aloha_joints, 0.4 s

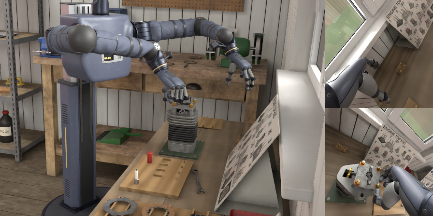R joints 100 27 -104 118 56 -76 91, 494 -27 176, 0 0 -100, 99 12 0, 10, tips 17 29 106, 18 65 108, 7 44 74, -10 40 66, -21 39 59. L joints 104 70 -104 109 70 -59 43, 555 331 208, -1 0 -100, -100 4 1, 94, tips 15 8 124, 24 -101 125, 6 -101 125, -10 -41 66, -21 -39 60. Torso joints 639. Base. Camera 1395 -1182 608, -61 74 -29, 76 65 4
[1.824, 1.223, -1.818, 1.909, 1.228, -1.034, 0.759, 0.98, 0.015, 0.008, 0.124, 0.024, -0.101, 0.125, 0.006, -0.101, 0.125, -0.010, -0.041, 0.066, -0.021, -0.039, 0.060, 1.748, 0.474, -1.807, 2.062, 0.974, -1.326, 1.596, 0.11, 0.017, 0.029, 0.106, 0.018, 0.065, 0.108, 0.007, 0.044, 0.074, -0.010, 0.040, 0.066, -0.021, 0.039, 0.059, 0.639, 0.000, 0.000, 0.000]

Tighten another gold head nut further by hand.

[1.824, 1.223, -1.818, 1.908, 1.228, -1.034, 0.759, 0.98, 0.015, 0.007, 0.124, 0.024, -0.101, 0.125, 0.006, -0.101, 0.125, -0.010, -0.041, 0.066, -0.021, -0.039, 0.059, 1.743, 0.473, -1.809, 2.061, 0.968, -1.324, 1.598, 0.04, 0.018, 0.034, 0.106, 0.019, 0.060, 0.108, 0.006, 0.044, 0.074, -0.010, 0.040, 0.066, -0.021, 0.039, 0.060, 0.639, 0.000, 0.000, 0.000]
